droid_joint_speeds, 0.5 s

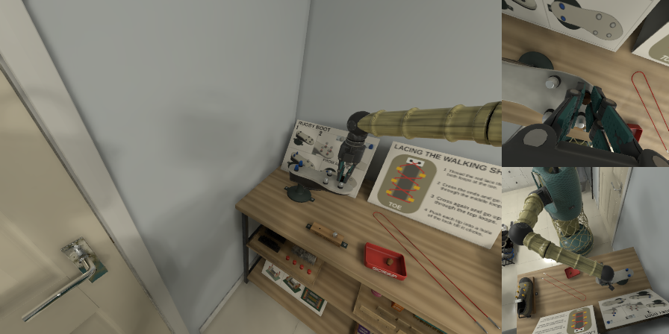R joints 117 22 49 78 -58 -70 -122, 885 -115 177, 1 -1 -100, -29 -96 1, 13. Torso joints 604. Camera 134 30 671, 78 28 -56, 34 -94 0

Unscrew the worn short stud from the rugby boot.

[-0.35, 0.18, 0.63, -0.01, -0.50, -0.37, -1.28, 1.00, 0.004]
